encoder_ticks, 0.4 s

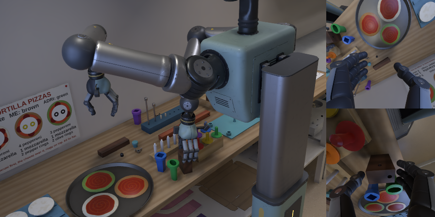R joints 88 -12 -113 113 -64 -17 56, 263 122 86, 4 13 -99, -92 39 1, 75, tips 0 -47 145, 23 45 146, 0 46 147, -23 46 147. L joints 133 57 -129 112 -80 20 9, 477 351 309, 0 -1 -100, 65 76 -1, 62, tips 0 41 144, 23 -39 146, 0 -39 147, -23 -39 147. Torso joints 866. Base. Camera -626 945 949, 68 -56 -47, -66 -75 -8
3050,1906,757,3335,1317,1857,2685,75,0,-47,145,23,45,146,0,46,147,-23,46,147,3561,2697,583,3324,1135,2276,2150,62,0,41,144,23,-39,146,0,-39,147,-23,-39,147,866,0,0,2048

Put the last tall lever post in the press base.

3050,1906,757,3335,1317,1857,2685,60,0,-39,145,23,37,146,0,37,147,-23,38,147,3561,2697,583,3324,1135,2276,2150,63,0,41,144,23,-39,146,0,-39,147,-23,-39,147,866,0,0,2048
